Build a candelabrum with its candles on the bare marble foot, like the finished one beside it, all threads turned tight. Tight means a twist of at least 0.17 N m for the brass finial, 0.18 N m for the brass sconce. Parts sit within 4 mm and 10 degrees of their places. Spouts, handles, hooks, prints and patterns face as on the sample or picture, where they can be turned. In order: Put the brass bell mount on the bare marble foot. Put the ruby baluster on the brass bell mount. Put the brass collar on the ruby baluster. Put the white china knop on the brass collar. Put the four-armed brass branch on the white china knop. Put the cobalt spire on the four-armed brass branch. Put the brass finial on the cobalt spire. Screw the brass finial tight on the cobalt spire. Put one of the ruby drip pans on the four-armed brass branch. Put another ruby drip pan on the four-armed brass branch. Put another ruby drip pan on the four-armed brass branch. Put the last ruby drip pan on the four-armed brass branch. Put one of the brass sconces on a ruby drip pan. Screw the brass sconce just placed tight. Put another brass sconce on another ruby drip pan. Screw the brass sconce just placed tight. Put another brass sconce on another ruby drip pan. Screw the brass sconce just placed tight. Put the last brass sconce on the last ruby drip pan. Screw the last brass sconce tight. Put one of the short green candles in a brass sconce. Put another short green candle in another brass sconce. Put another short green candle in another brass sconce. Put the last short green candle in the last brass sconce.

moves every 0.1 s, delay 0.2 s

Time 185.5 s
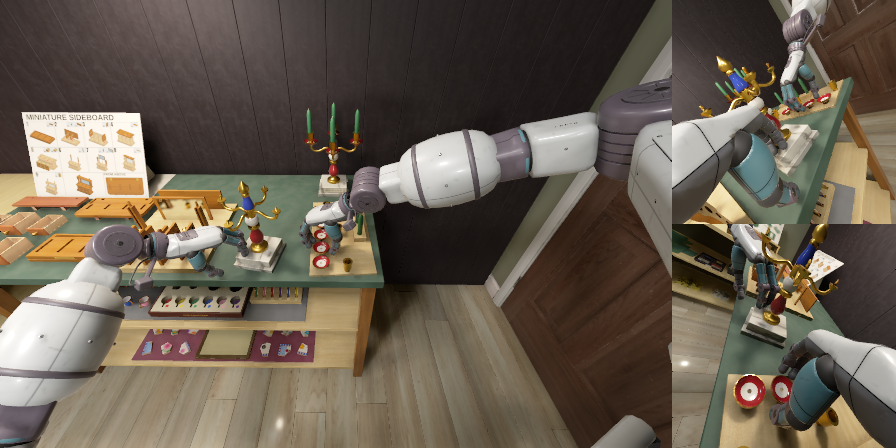C539 R490633384497600501412497546054t521521653i534596654m509596654e614532340 L429630367526593526431536437061t522483653i530401655m506401654e383623234 E476540

Rt500503500i500496500m500495500
Rt500501500i500501500m499500500
Rt501505500i499500500m500499500
Rt501509499i499498500m500497499
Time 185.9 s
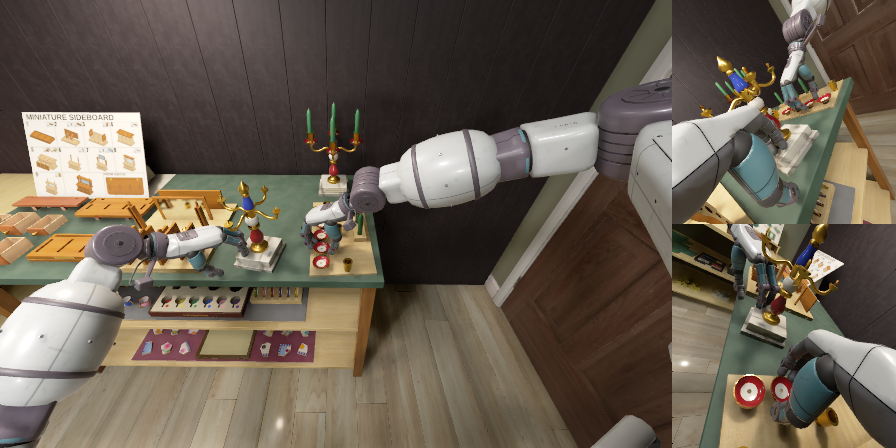C539 R490633384497600501412497546044t521524653i534589654m509589655e614532339 L429630367526593526431536437061t522483653i530401655m506401654e383623234 E476540

hold
Rt500509498i500494499m500494498
Lm501508501
hold
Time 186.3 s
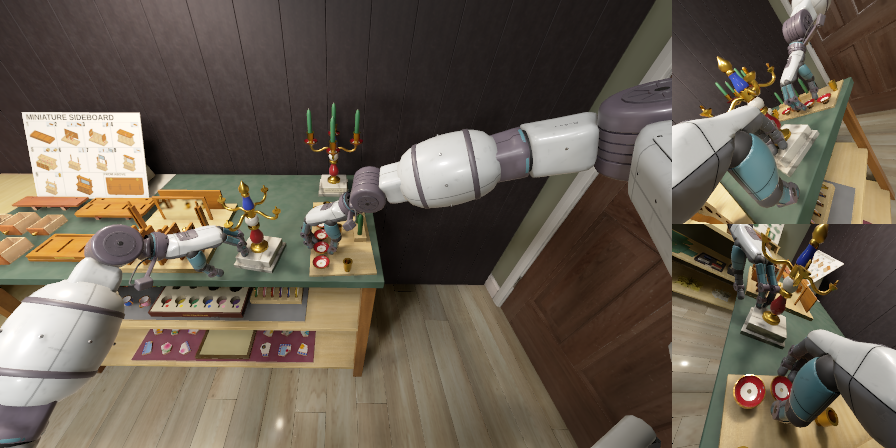C539 R490633384497600501412497546043t522526653i533590655m509590654e614532339 L429630367526593526431536437061t522483653i530401655m506401654e383623234 E476540

Rt501509499m500494499
hold
hold
R499492502
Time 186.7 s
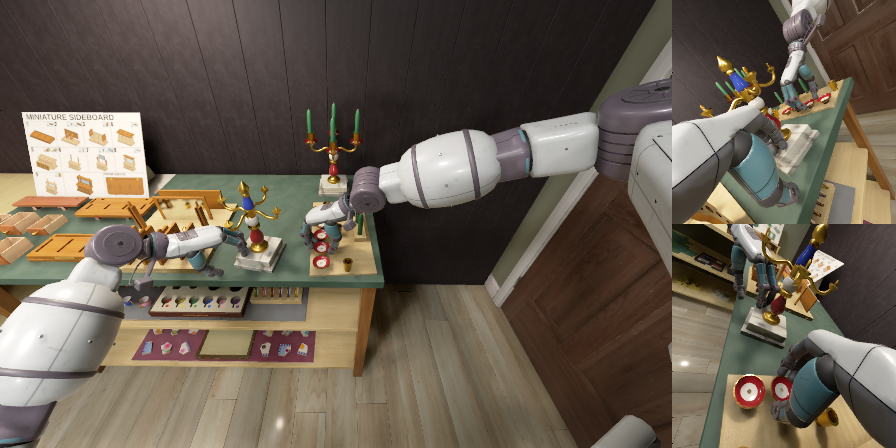C539 R490633384497600501412497546042t521526653i534588654m509589654e614532339 L429630367526593526431536437061t522483653i530401655m506401654e383623233 E476540

R498480502
R493465501
R487457501e497480498
R476453502e486476504
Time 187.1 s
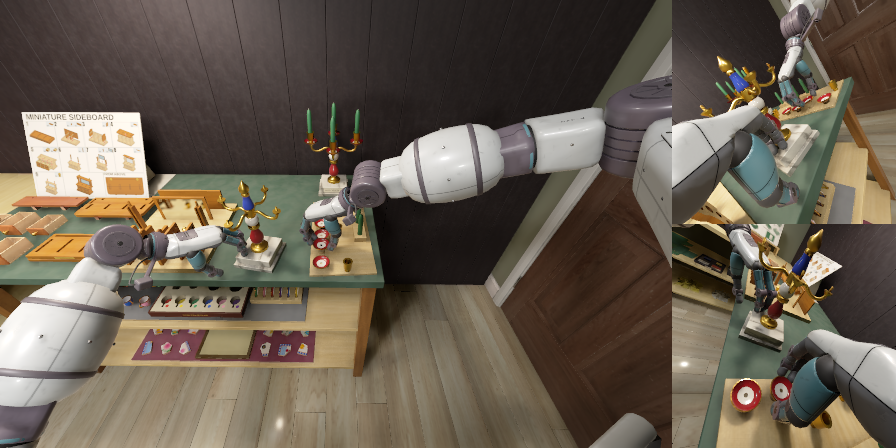C539 R490627384497600501412496546042t521526653i534588654m509589654e615530339 L429630367526593526431536437061t522483653i530401655m506401654e383623233 E476540

R468453503500499499500e479474507 Lm500509501
R467453507500497499500e476477508
R471450513500495500500e480481506
R476448518499493500500e482484505
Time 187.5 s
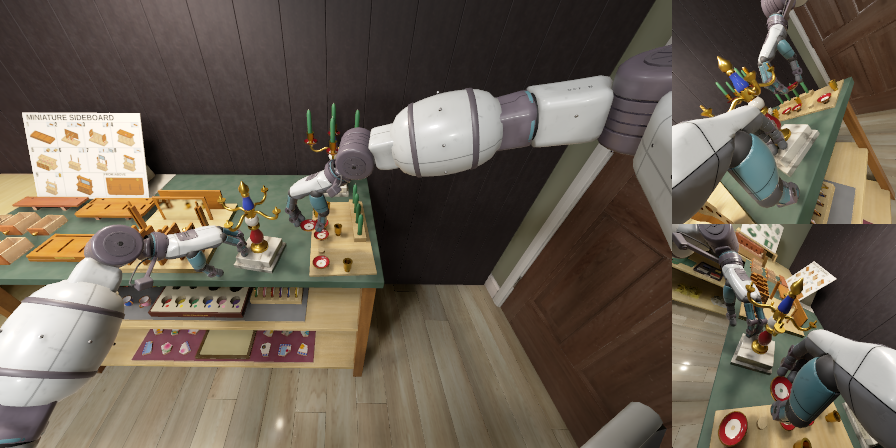C539 R480608384497600501411497546042t521526653i534588654m509589654e611522340 L429630367526593526431536437061t522483653i530401655m506401654e383623234 E476540

R479449520499492500500e482487505
R473454524500493500500e474488508
R464464526500494500500e464492512 Lm500509500
R456483526e456498515
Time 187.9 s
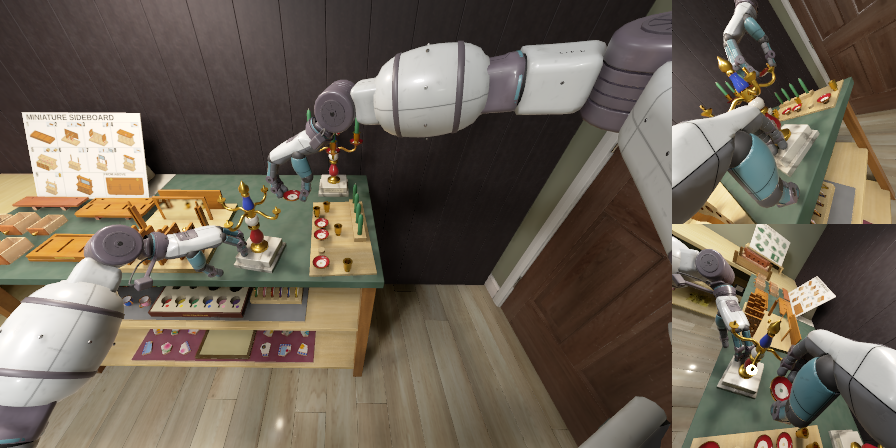C539 R471587391497600501407497537042t521526653i534588654m509589654e603515342 L429630367526593526431536437061t522483653i530401655m506401655e383623233 E476540

R455501523e455501514
R465514517e465506511
R478517512e478507507
R490513507e490503503
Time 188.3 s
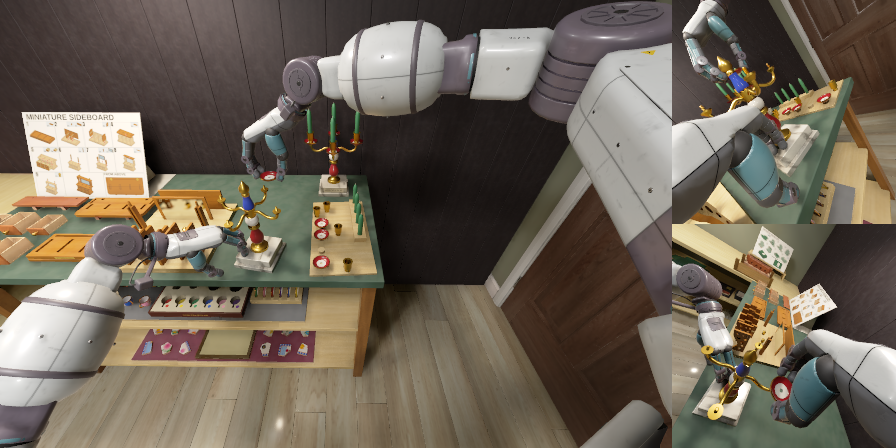C539 R454580399497600500406498533042t521526653i534588654m509589654e586513347 L429630367526593526431536437061t522483653i530401655m506401654e383623233 E476540

hold
hold
hold
R499504502
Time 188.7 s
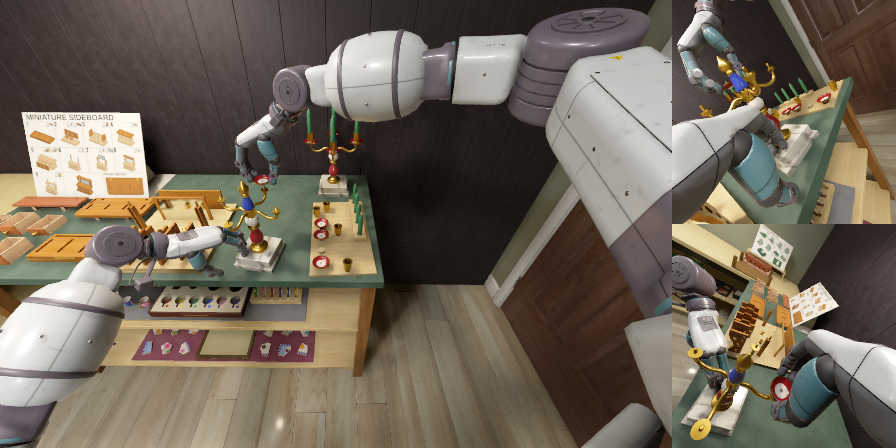C539 R450584401497600501406497533042t521526653i534588654m509589654e580515349 L429630367526593526431536437061t522483653i530401655m506401654e383623233 E476540

R499506503
R499508503
R498508502
R498507502
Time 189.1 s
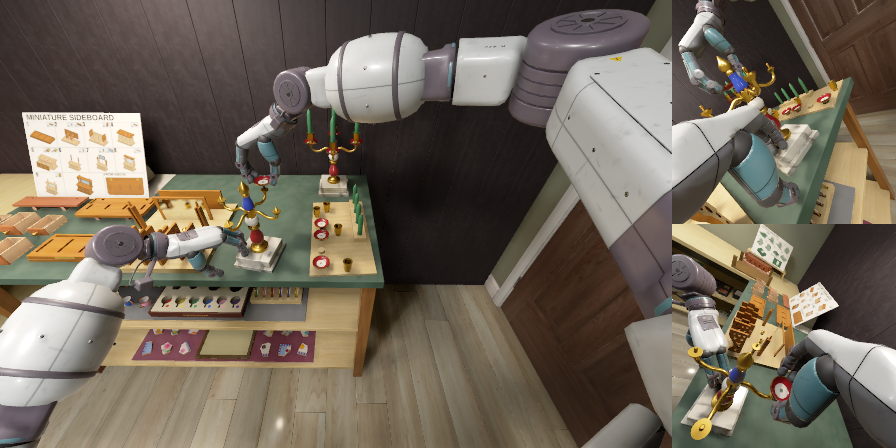C539 R451585401497600501406497533042t521526653i534588654m509589654e580515349 L429630367526593526431536437061t522483653i530401655m506401654e383623234 E476540

R499507502
R499506502 Lm501509501
R499507502
R499507502
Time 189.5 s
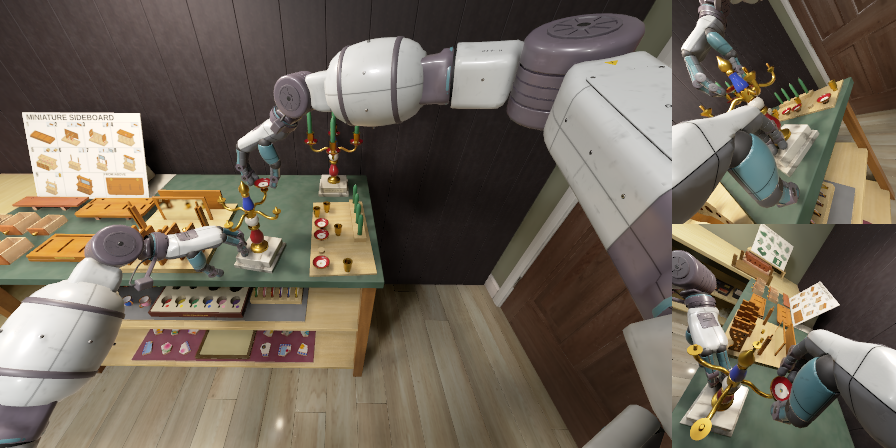C539 R450587401497600501406497533042t521526653i534588654m509589654e580516350 L429630367526593526431536437061t522483653i530401655m506401654e383623233 E476540

R499508502
R499507502 Lm500509501
R499507502
hold
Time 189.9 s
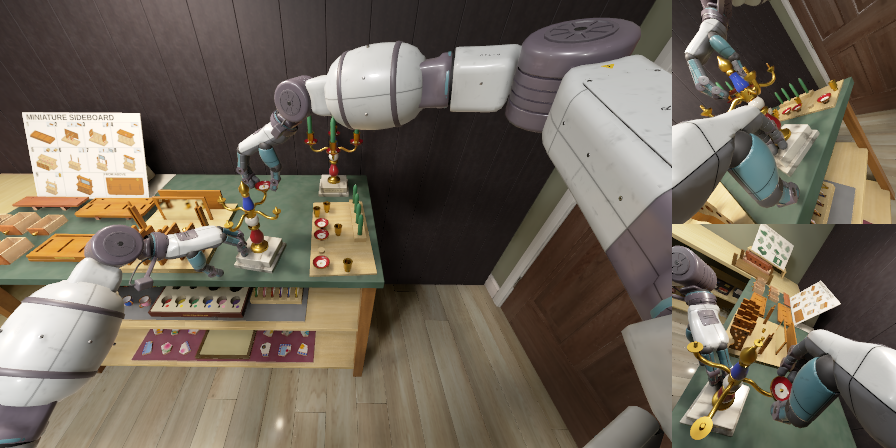C539 R450589401497600501406497533042t521526653i534588654m509589654e580517350 L429630367526593526431536437061t522483653i530401655m506401654e383623233 E476540

hold
R499502502
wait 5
Rt500506499i499497499m500497499
Rt500501500i500499500m500499500
Rt500499500i500501500m500501500
hold
Rt500499500i500501500m500501500
Ri500502500m500501500
Rt500496500i500505500m500505500
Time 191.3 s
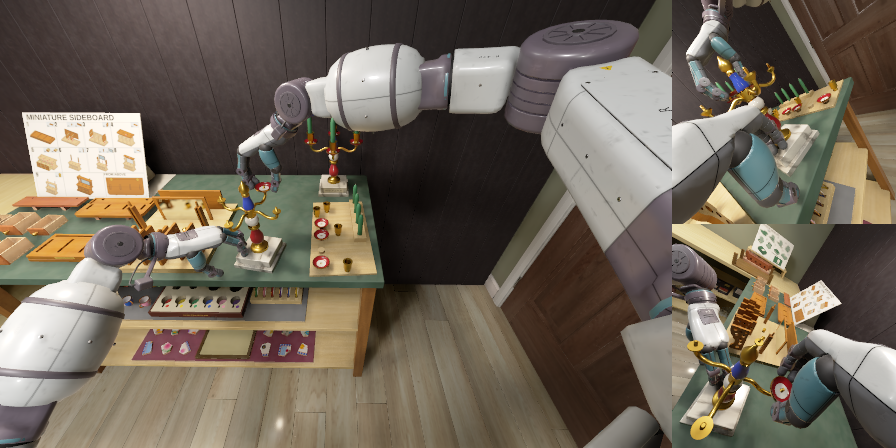C539 R450590401497600501406497533045t521524653i534589654m509590655e580518350 L429630367526593526431536437061t522483653i530401655m506401655e383623233 E476540

Rt500495500i500506500m500506500
Rt500496500
Rt500499500
hold
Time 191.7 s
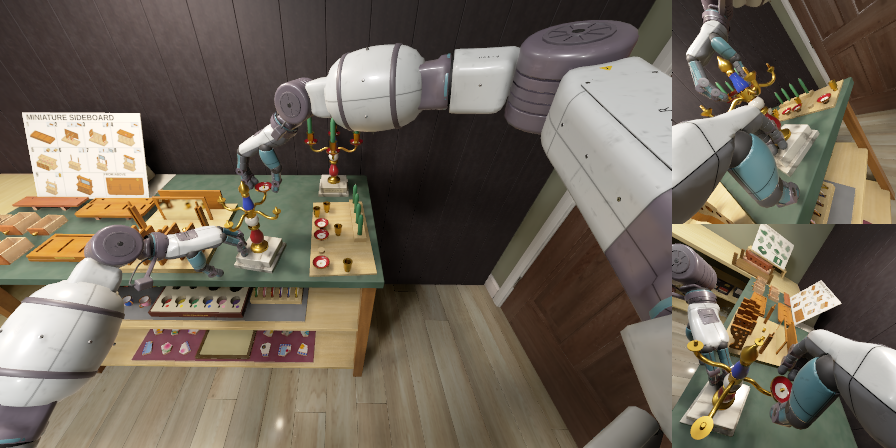C539 R450590401497600501406497533050t521522653i534593654m509593655e580518350 L429630367526593526431536437061t522483653i530401655m506401654e383623233 E476540

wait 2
Lm500509500
R500499502
R500493502
R499489502
R498493502
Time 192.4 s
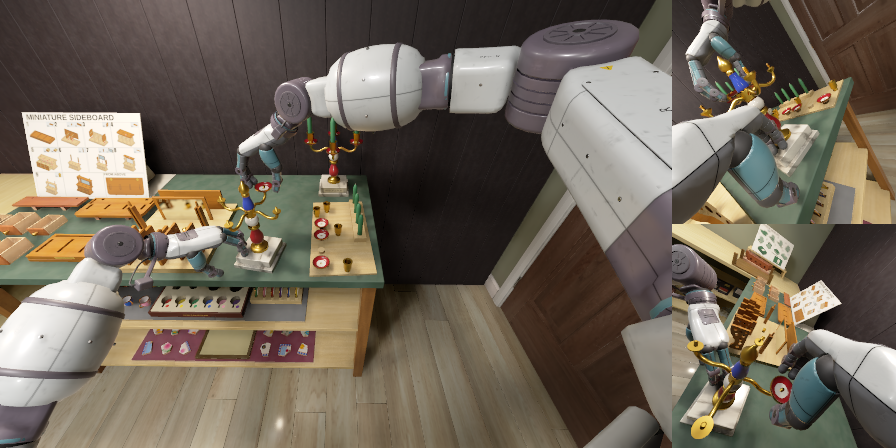C539 R450589401497600501406497533056t521520653i534596654m509596655e580517350 L429630367526593526431536437061t522483653i530401655m506401654e383623233 E476540

hold
hold
hold
hold
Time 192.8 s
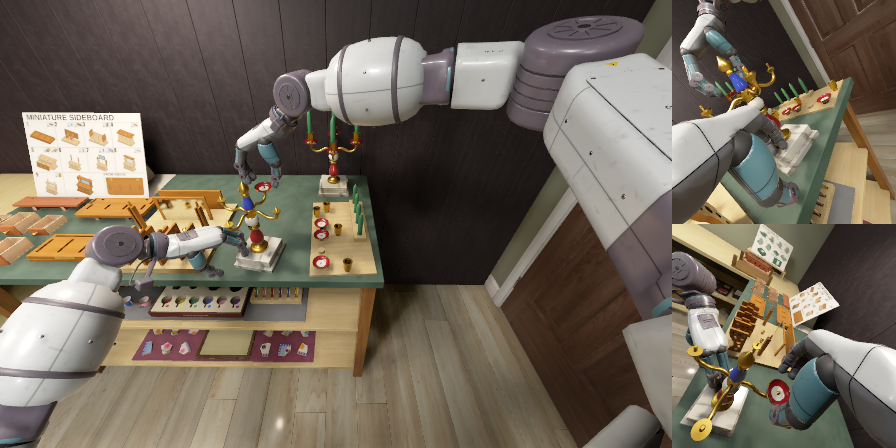C539 R450586401497600501406497533056t521520653i534596654m509596655e580516350 L429630367526593526431536437061t522483653i530401655m506401654e383623234 E476540

Lm501509501
R503501499
R513500492
R526500486500502500500e531491490
R539503482500506500500
R545507484500511500500
